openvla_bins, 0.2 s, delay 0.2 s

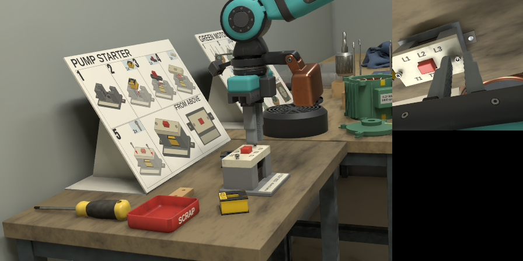R 113 10 1098, 9 98 20, 50 -22 84, 17. Camera 1090, -9 -97 -21

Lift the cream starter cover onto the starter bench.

126 118 124 129 145 131 38
